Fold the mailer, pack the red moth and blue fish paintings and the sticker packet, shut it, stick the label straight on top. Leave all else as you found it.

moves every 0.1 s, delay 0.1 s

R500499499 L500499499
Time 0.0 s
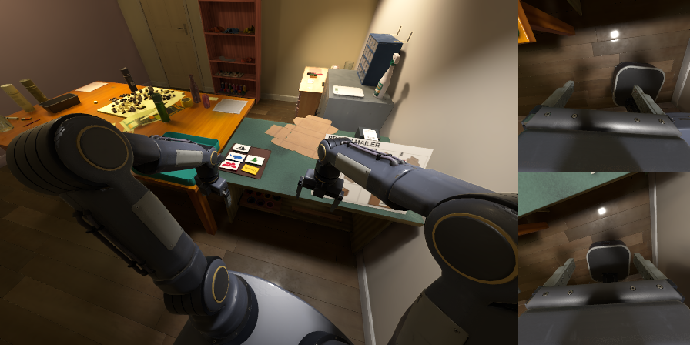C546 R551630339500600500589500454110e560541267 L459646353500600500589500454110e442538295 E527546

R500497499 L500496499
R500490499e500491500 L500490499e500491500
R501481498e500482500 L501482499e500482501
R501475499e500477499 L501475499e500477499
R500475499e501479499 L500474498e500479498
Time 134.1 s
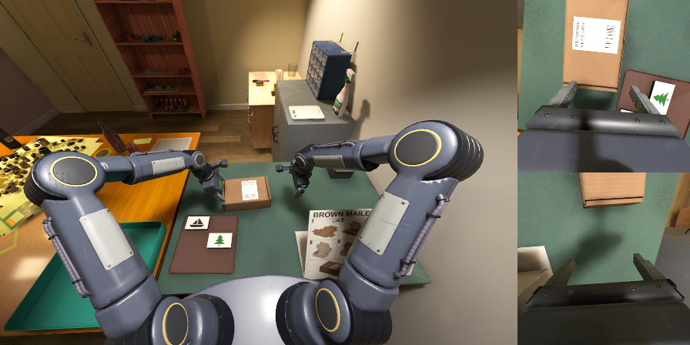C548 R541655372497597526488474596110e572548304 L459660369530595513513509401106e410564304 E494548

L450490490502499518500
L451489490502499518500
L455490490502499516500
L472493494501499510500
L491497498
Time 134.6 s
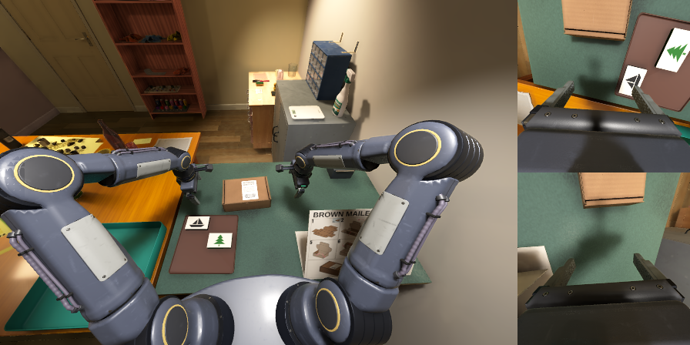C548 R541655372497597526488474596110e573548305 L433655364499599517512517402109e413552293 E494548

hold
hold
hold
hold
hold
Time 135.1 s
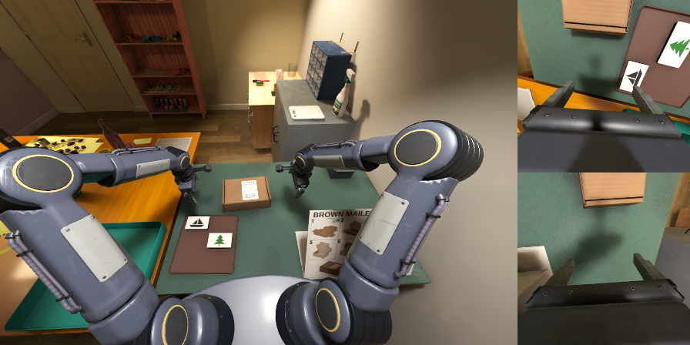C548 R541655372497597526488474596110e572548304 L433655364498599517512517402109e414552293 E494548

L501500499
hold
hold
hold
hold
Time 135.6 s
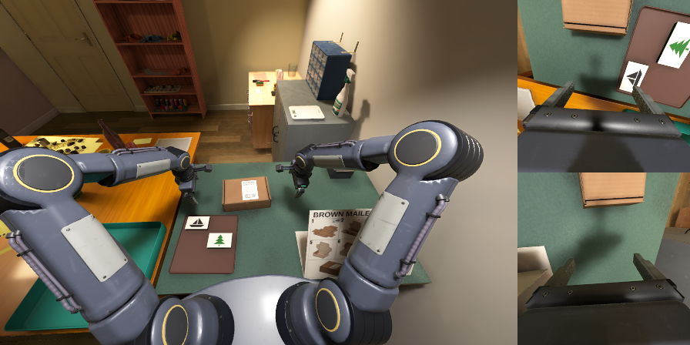C548 R541655372497597526488474596110e572548304 L433655364498599517512517402109e414552293 E494548

done
